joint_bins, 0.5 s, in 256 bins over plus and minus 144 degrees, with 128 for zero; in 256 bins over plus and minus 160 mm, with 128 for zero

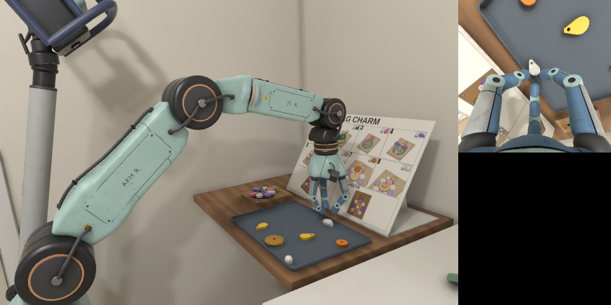R joints 2 28 64 0 74 -119, 601 -22 50, 1 -1 -100, -45 89 -1, 20, tips 0 -18 147, 16 9 147, -16 9 146. Torso joints 63. Base. Camera 27 -596 390, 45 87 -22, 88 -47 -7

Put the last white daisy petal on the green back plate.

128 129 128 128 128 128 37 128 128 128 128 128 128 128 128 128 128 128 128 128
